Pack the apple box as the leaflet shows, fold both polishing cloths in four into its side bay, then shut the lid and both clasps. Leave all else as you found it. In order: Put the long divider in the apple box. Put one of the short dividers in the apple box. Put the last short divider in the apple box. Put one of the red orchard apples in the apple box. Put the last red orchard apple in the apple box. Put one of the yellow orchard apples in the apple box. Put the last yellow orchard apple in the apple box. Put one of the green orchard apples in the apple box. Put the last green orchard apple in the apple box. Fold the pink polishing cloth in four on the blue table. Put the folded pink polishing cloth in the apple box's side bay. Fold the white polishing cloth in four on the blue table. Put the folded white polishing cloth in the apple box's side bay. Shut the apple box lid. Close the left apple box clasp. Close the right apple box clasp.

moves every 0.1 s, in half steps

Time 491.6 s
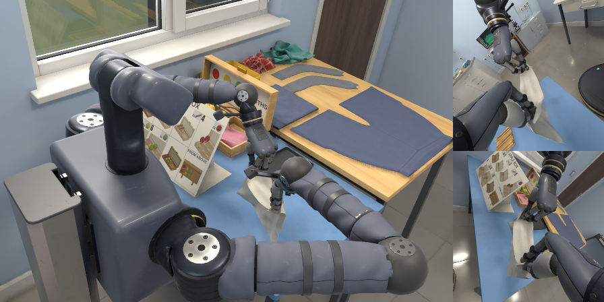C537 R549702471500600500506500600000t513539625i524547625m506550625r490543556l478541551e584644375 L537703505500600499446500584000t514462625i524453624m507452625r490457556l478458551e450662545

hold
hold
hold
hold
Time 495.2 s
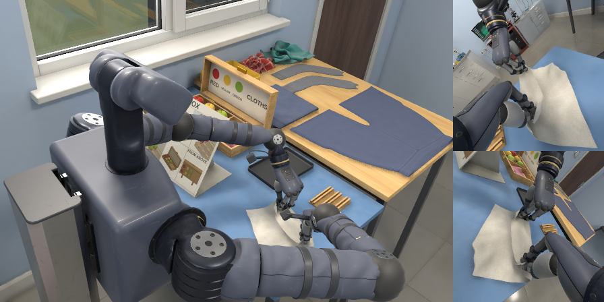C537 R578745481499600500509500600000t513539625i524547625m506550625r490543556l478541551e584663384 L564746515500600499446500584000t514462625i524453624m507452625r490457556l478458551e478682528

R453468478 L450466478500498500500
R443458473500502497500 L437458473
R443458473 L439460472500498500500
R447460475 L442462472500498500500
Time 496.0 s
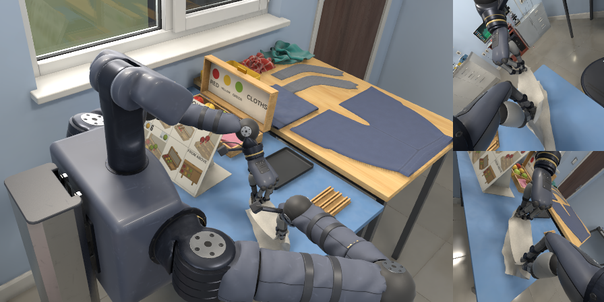C537 R557731471500600500511500599000t513539625i524547625m506550625r490543556l478541551e585660375 L542732504500600500443500582000t514462625i524453624m507452625r490457556l478458551e452673543

R440480476500502500500 L439480477
R439486477 L439486477499498501500
R440490479499502501500 L437490479
R439490480 L436490477
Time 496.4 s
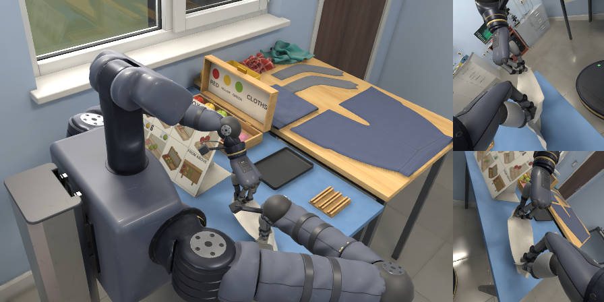C537 R542727465500600500513500599000t513539625i524547625m506550625r490543556l478541551e584661376 L526727499501600500442500581000t514462625i524453624m507452625r490457556l478458551e440671546

R439490480e499506523 L436490477
R437490479500502500500e499506528 L437490479500498500500
R440492479 L439492480
R446496482 L443496482499498501500
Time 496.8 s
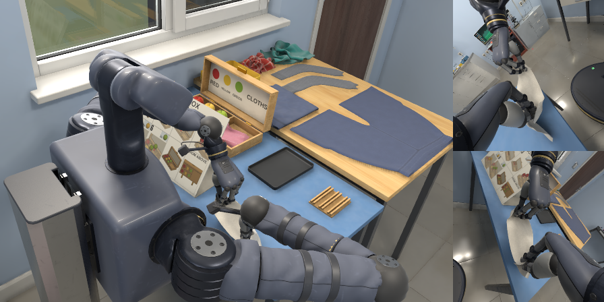C537 R529724461500600500514500599000t513539625i524547625m506550625r490543556l478541551e584663381 L513725494501600500441500581000t514462625i524453624m507452625r490457556l478458551e428669546

R455502487499502501500 L454502485
R473514492 L473514492
R492528497 L490528498e494502500
R506538503 L506536503
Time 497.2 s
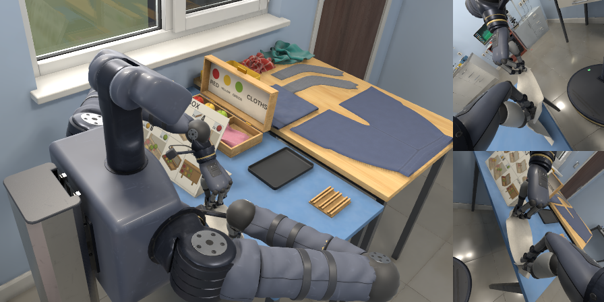C537 R522727459500600499515501599000t513539625i524547625m506550625r490543556l478541551e583668386 L506728492500600499440501580000t514462625i524453624m507452625r490457556l478458551e423669546

R514542506 L514540506
R518540508 L517542509
R519538509 L519538512
R525532512 L523532514
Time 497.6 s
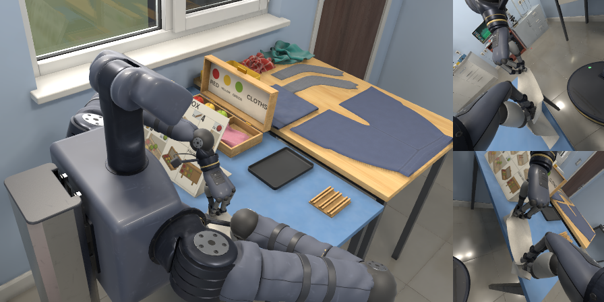C537 R526736461499600499514501599000t513539625i524547625m506550625r490543556l478541551e583672384 L509737494500600499441501580000t514462625i524453624m507452625r490457556l478458551e426672545

R529528514 L528528515
R532524517 L530524515
R532522517 L532522517
R533520518 L533520518
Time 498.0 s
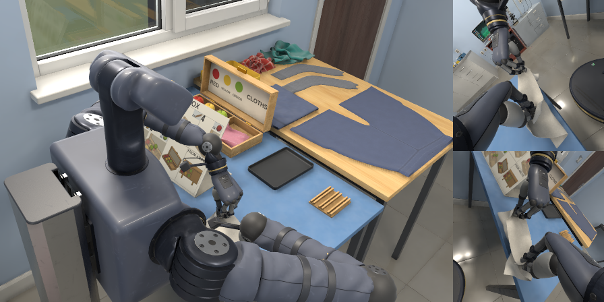C537 R532741464499600499514501599000t513539625i524547625m506550625r490543556l478541551e582673382 L515742497500600499441501580000t514462625i524453624m507452625r490457556l478458551e432676545

R533520518 L533520518
R533520518 L532520520
R532518517 L530518518
R519512509 L519510509
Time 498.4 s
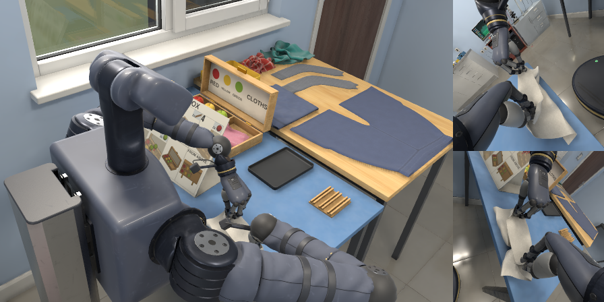C537 R540746469499600499514501599000t513539625i524547625m506550625r490543556l478541551e582673382 L523747501500600499441501581000t514462625i524453624m507452625r490457556l478458551e438679544

L506504503
hold
hold
R500498500
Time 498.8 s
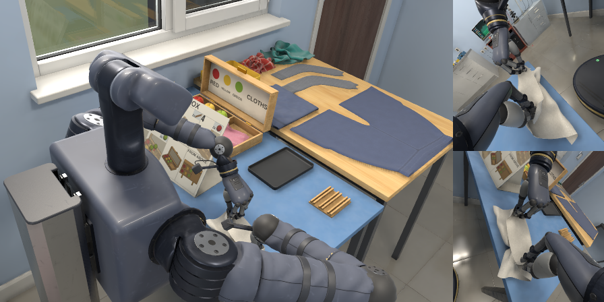C537 R540746469499600499514501599000t513539625i524547625m506550625r490543556l478541551e582673382 L524747502500600499441501580000t514462625i524453624m507452625r490457556l478458551e438679544

hold
hold
L500498500
hold
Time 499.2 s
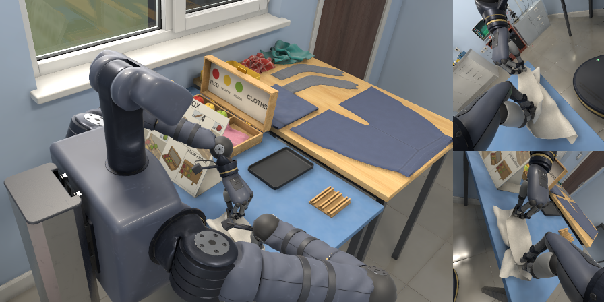C537 R540746469499600499514501599000t513539625i524547625m506550625r490543556l478541551e582673382 L524747502500600499441501580000t514462625i524453624m507452625r490457556l478458551e438679544

R500500500
R500484500 L500484500
R499458499e506470500 L499458499e497474508
R499440499e507458502 L499440499
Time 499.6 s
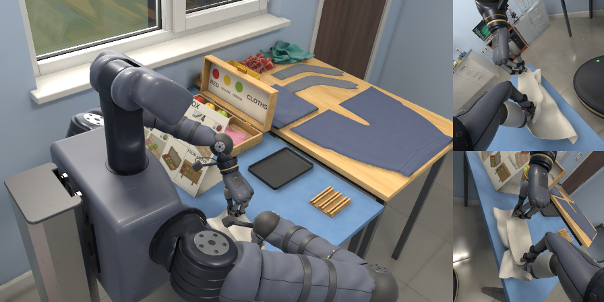C537 R540744469499600499514501599000t513539625i524547625m506550625r490543556l478541551e583670382 L524745502500600499441501580000t514462625i524453624m507452625r490457556l478458551e438677544

R497438497e507458499 L497438500
R499438499e506460497 L499438499
R500438500e506462495 L499438499
R499438499e503462497 L499438499
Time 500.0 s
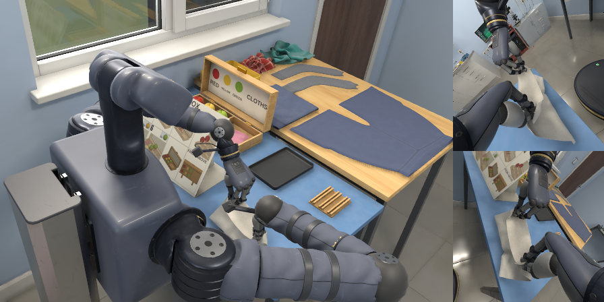C537 R540729469499600500515501599000t513539625i524547625m506550625r490543556l478541551e584661381 L523730502500600500441501580000t514462625i524453624m507452625r490457556l478458551e437670546

R496440496e503458497 L494438497
R493440495 L490440495
R489442494 L487444495500498500500
R485444492 L485444492
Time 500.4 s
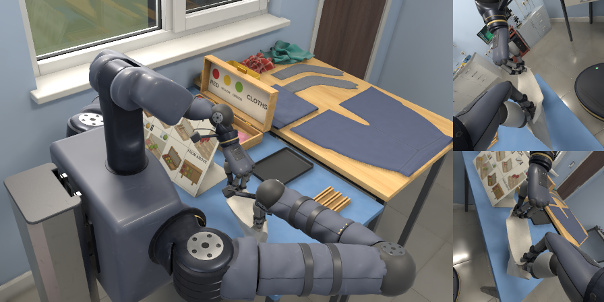C537 R539716468500600499514501599000t513539625i524547625m506550625r490543556l478541551e585653381 L522717501501600500440501580000t514462625i524453624m507452625r490457556l478458551e435665547

R482446492 L482446492
R482450492 L478450491501498501500
R479456492 L476456489
R475466490 L474466489
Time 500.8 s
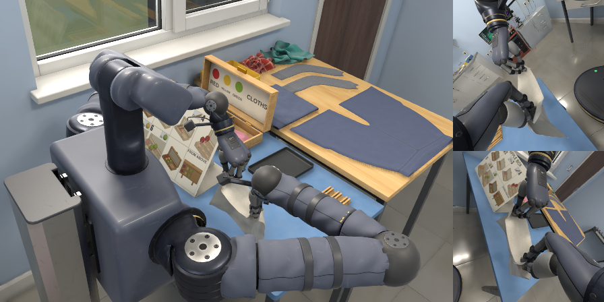C537 R535705466500600500515501599000t513539625i524547625m506550625r490543556l478541551e585647381 L517706499500600500439500579000t514462625i524453624m507452625r490457556l478458551e431661548

R472478487 L471478489
R469488487500502500500 L467488487499498501500
R467496487 L465496486
R464500487500502500500 L464500487500498500500
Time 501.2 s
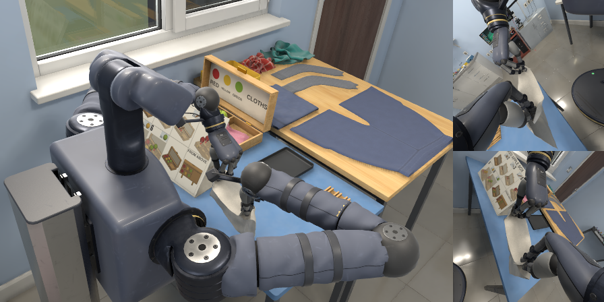C537 R528702463499600500515501599000t513539625i524547625m506550625r490543556l478541551e584645384 L510703496500600500438500579000t514462625i524453624m507452625r490457556l478458551e425659547

R465500486 L464500487
R474500489 L474500489
L486500494
hold
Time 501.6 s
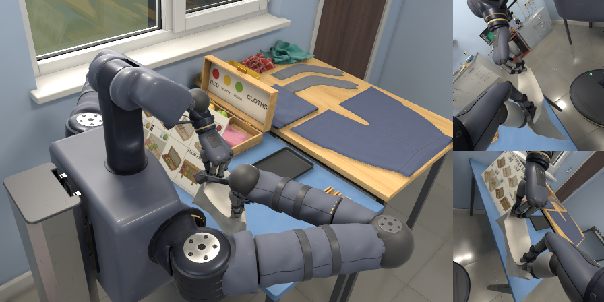C537 R522702461500600500516500599000t513539625i524547625m506550625r490543556l478541551e584645388 L505703494500600500438500578000t514462625i524453624m507452625r490457556l478458551e420659547

hold
hold
L500500500
hold
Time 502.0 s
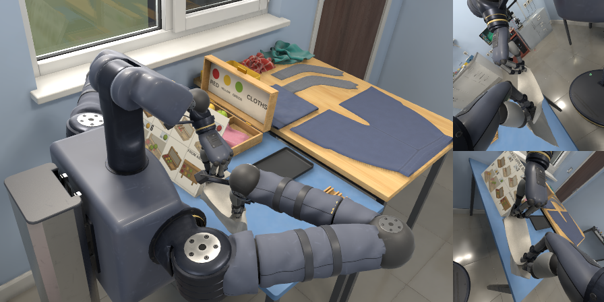C537 R523702462499600499516501599000t513539625i524547625m506550625r490543556l478541551e584645388 L505703494500600500438500578000t514462625i524453624m507452625r490457556l478458551e420659547

hold
hold
hold
hold
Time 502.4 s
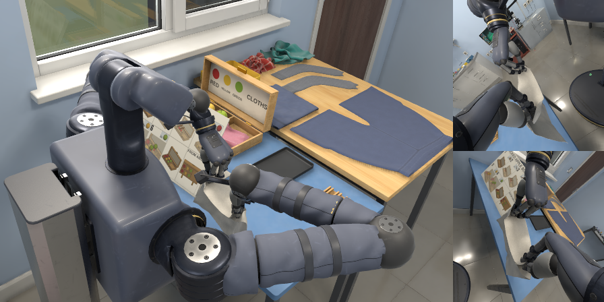C537 R523702462499600499516501599000t513539625i524547625m506550625r490543556l478541551e584645388 L505703494500600500438500578000t514462625i524453624m507452625r490457556l478458551e420659547

hold
hold
hold
hold
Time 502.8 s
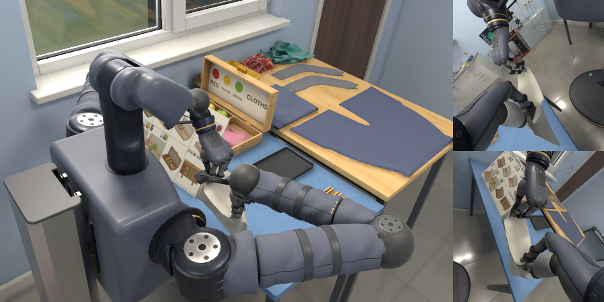C537 R523702462499600499516501599000t513539625i524547625m506550625r490543556l478541551e584645388 L505703494500600500438500578000t514462625i524453624m507452625r490457556l478458551e420659547

hold
hold
hold
hold
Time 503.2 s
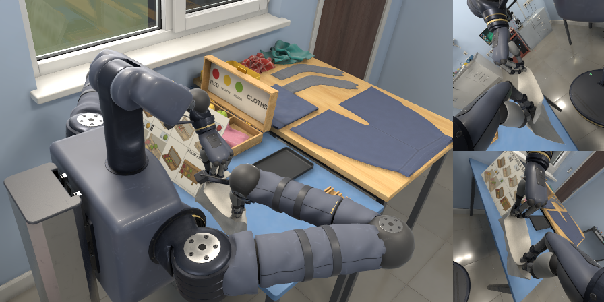C537 R523702462499600499516501599000t513539625i524547625m506550625r490543556l478541551e584645388 L505703494500600500438500578000t514462625i524453624m507452625r490457556l478458551e420659547

hold
hold
hold
hold
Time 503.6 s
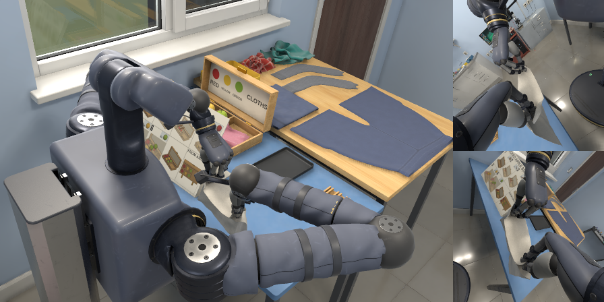C537 R523702462499600499516501599000t513539625i524547625m506550625r490543556l478541551e584645388 L505703494500600500438500578000t514462625i524453624m507452625r490457556l478458551e420659547

hold
hold
R484504501500502500500 L486504502500498500500
R470508503 L470508503
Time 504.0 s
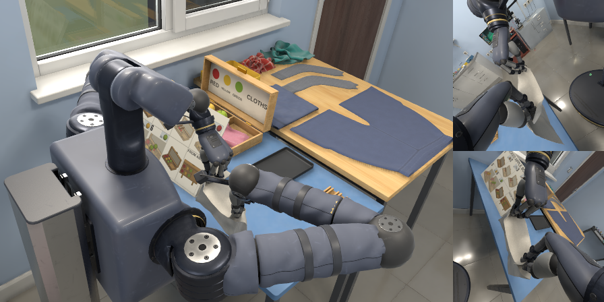C537 R522702462499600500516501599000t513539625i524547625m506550625r490543556l478541551e584645390 L504703494500600500437500578000t514462625i524453624m507452625r490457556l478458551e419659547

R463508504 L463508504500498500500
R463508504 L463508504500498500500
R464508503500502500500 L464508503500498500500
R466508501e487498548 L467508503500498500500
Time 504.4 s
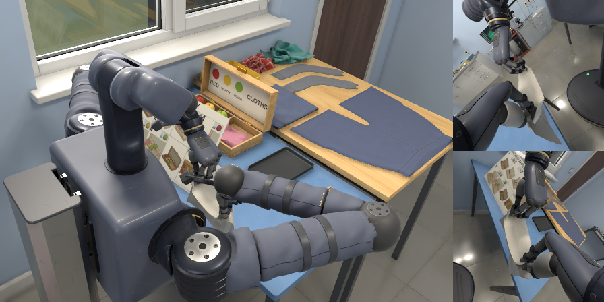C537 R514704462499600499517501599000t513539625i524547625m506550625r490543556l478541551e581646400 L496705495500600500436500577000t514462625i524453624m507452625r490457556l478458551e410659545

R469512501 L470512503500498500500
R474518502 L473518503
R482526501 L480526502
R490530501500502500500 L490532501500498500500
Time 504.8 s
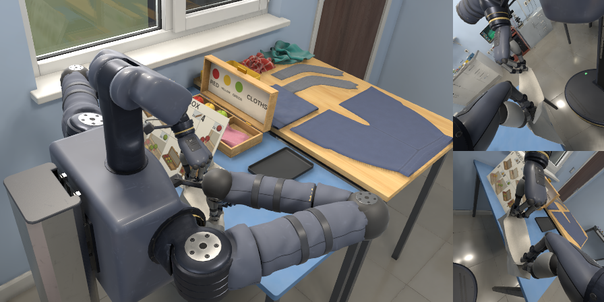C537 R508708463499600499517501598000t513539625i524547625m506550625r490543556l478541551e579648408 L490709495500600500435500576000t514462625i524453624m507452625r490457556l478458551e403659543

R497538500 L494538500
R499542499 L497540500
R499544499 L500542500
R500542500 L500544500e504506502
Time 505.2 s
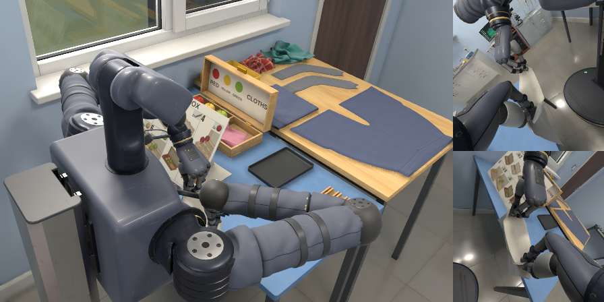C537 R507717463499600499518501598000t513539625i524547625m506550625r490543556l478541551e578655410 L490717495500600500435500576000t514462625i524453624m507452625r490457556l478458551e402661542

R501542499 L500544500
R501542499 L501542501
R500544500 L500542500
R500544500 L500542500
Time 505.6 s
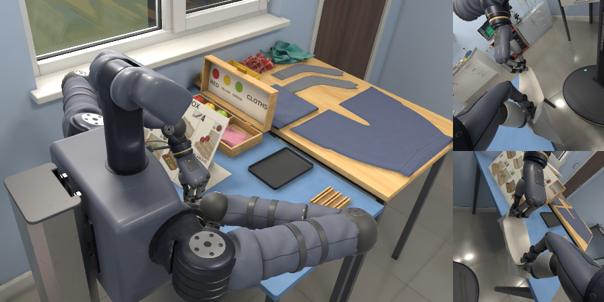C537 R507726463499600499518501598000t513539625i524547625m506550625r490543556l478541551e578662410 L490727495500600500435500576000t514462625i524453625m507452625r490457556l478458551e404663542

R503542500 L503542503
R508540503 L507540505
R515538508 L514538509500502500500
R523534514 L521536514
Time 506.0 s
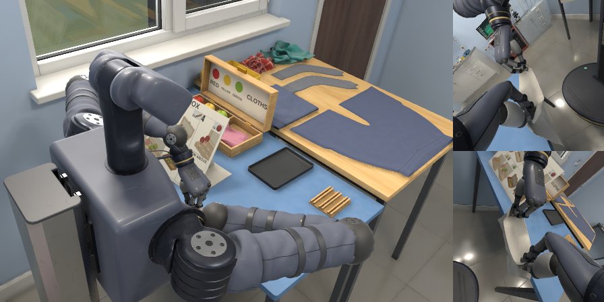C537 R508734464499600499518501598000t513539625i524547625m506550625r490543556l478541551e578668408 L491735496500600500435500576000t514462625i524453625m507452625r490457556l478458551e406667543

R528532518 L526534517
R530532518 L530530518
R533530518 L533528521500502500500
R535526520 L534526523
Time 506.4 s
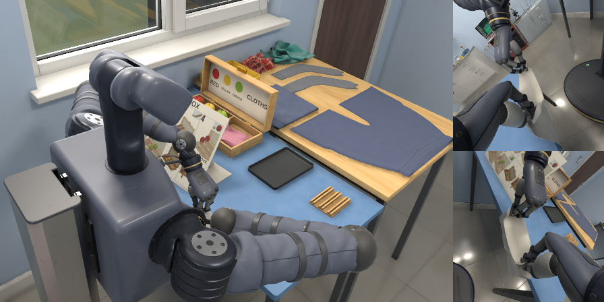C537 R515742468499600499518501598000t513539625i524547625m506550625r490543556l478541551e579669405 L498743500500600499436500577000t514462625i524453624m507452625r490457556l478458551e413671544

R536520521 L537522523e535510506
R537516523501498499500 L537516523500502500500e538506506
R540512523 L540510523
R540510523500498500500 L541508524501502499500
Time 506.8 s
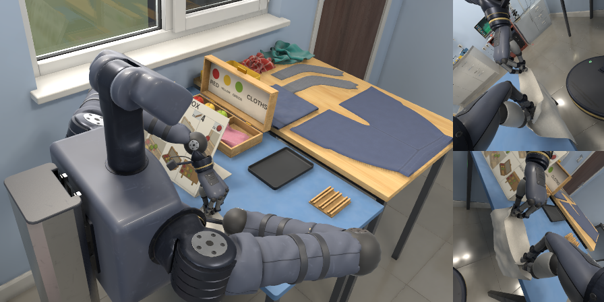C537 R524746473500600500517500599000t513539625i524547625m506550625r490543556l478541551e580668402 L506747505499600499437501577000t514462625i524453624m507452625r490457556l478458551e421673545

R540508523 L543508526
R539508522 L540508523
R523504514 L523506514
R508500503 L508502503
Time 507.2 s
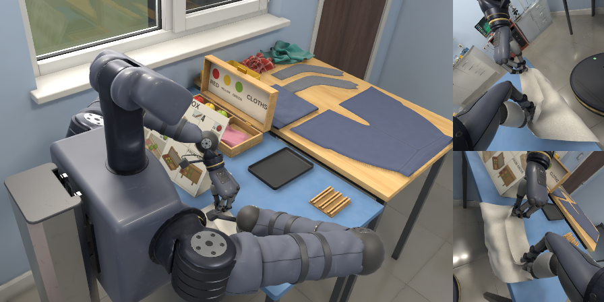C537 R531748477500600499517501599000t513539625i524547625m506550625r490543556l478541551e580666401 L514748510500600499437500578000t514462625i524453624m507452625r490457556l478458551e428675545

R500498500
hold
hold
hold
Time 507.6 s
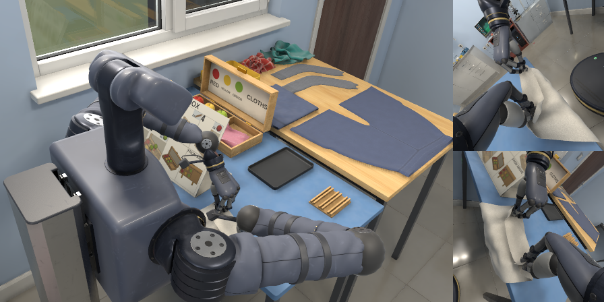C537 R531747477500600500517500599000t513539625i524547625m506550625r490543556l478541551e580666401 L514748510500600500437500578000t514462625i524453624m507452625r490457556l478458551e428676545

hold
hold
hold
hold
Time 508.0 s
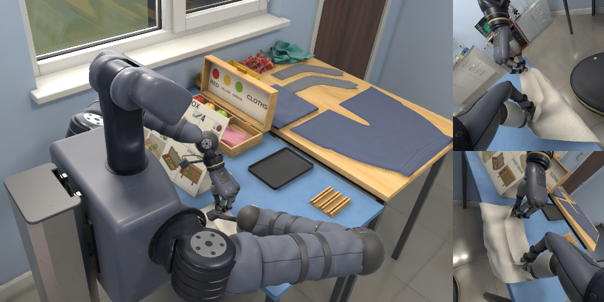C537 R531747477500600500517500599000t513539625i524547625m506550625r490543556l478541551e580666401 L514748510500600500437500578000t514462625i524453624m507452625r490457556l478458551e428676545

hold
hold
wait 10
R501500501 L501500501
R508500506 L508500506
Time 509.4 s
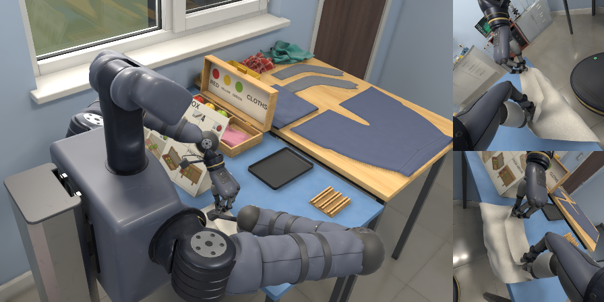C537 R531747477500600500517500599000t513539625i524547625m506550625r490543556l478541551e580666401 L514748510500600500437500578000t514462625i524453624m507452625r490457556l478458551e428676545

R516502512 L516502512
R521504514 L521502514
R521504514 L521502514
R521502514 L519502515
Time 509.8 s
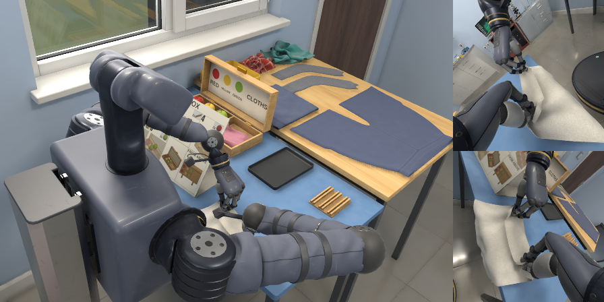C537 R536748480500600499517501599000t513539625i524547625m506550625r490543556l478541551e581665401 L518749513500600500437500578000t514462625i524453624m507452625r490457556l478458551e431677545

R521502514 L521502514
R521502514 L521502514
R521502514 L519504515
R521502514e500488506 L521504514
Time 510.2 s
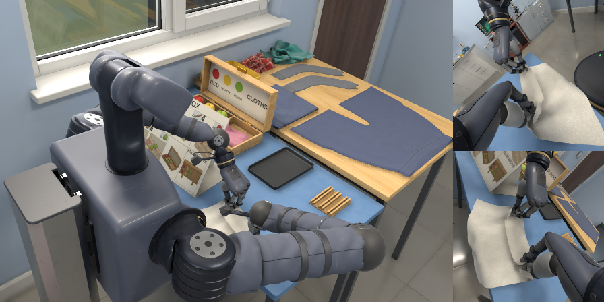C537 R540749484500600499517501599000t513539625i524547625m506550625r490543556l478541551e581664402 L523750516500600500437500578000t514462625i524453624m507452625r490457556l478458551e435678544

R521502514 L521502514
R521502514 L521502514
R521504514 L519502515
R521504514 L519502515
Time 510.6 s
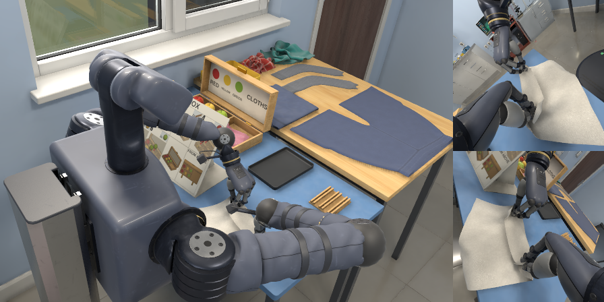C537 R545749487500600499517501599000t513539625i524547625m506550625r490543556l478541551e580662403 L527750519500600500437500578000t514462625i524453624m507452625r490457556l478458551e439679543

R521502514 L521502514
R522500512 L523502514
R525500510 L528500510500502500500e530498497
R531498504501498499500 L532498506
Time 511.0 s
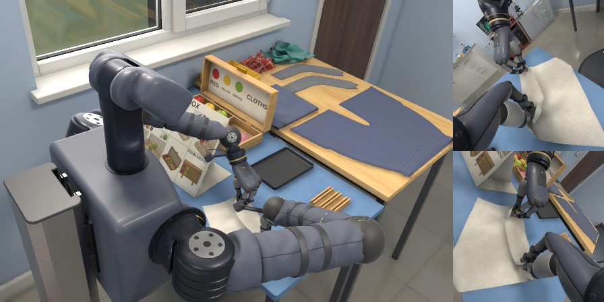C537 R550750489500600500516500599000t513539625i524547625m506550625r490543556l478541551e580661404 L533750522500600499438501578000t514462625i524453624m507452625r490457556l478458551e444679543

R534496499 L537496502500502500500
R538496495500498500500 L541494498501504499500
R541496495 L544494495
R543492493500498500500 L545494496500504500500
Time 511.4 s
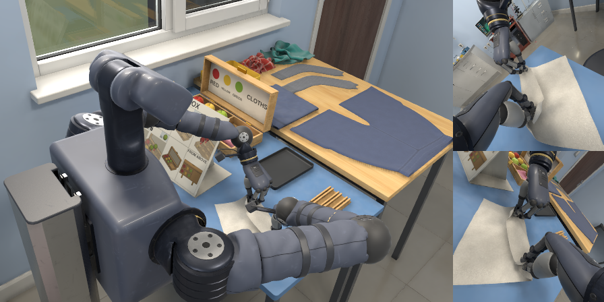C537 R558749488500600500515500599000t513539625i524547625m506550625r490543556l478541551e581658402 L542749521500600500440500580000t514462625i524453624m507452625r490457556l478458551e453680541

R543494493 L545494496
R543494493500498500500 L546494494500504500500
R540494493500498500500 L543494493
R523494495500498500500 L527496497
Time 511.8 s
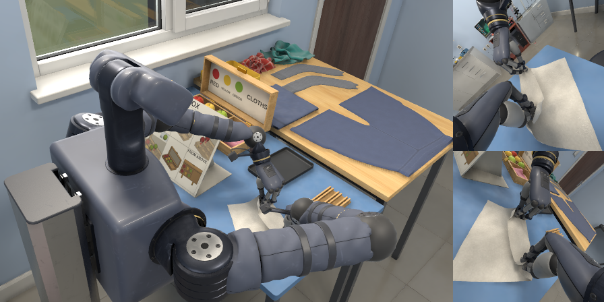C537 R567747487500600500513500599000t513539625i524547625m506550625r490543556l478541551e582653399 L551748520500600499441501581000t514462625i524453624m507452625r490457556l478458551e463681537

R507498499
hold
hold
hold
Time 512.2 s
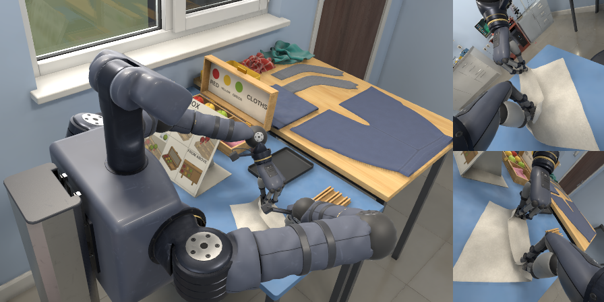C537 R567747487500600500513500599000t513539625i524547625m506550625r490543556l478541551e582653400 L551748520500600499441501581000t514462625i524453624m507452625r490457556l478458551e464681536

hold
hold
R487504498 L492502500500504500500
R475506496500498500500 L482506501500506500500
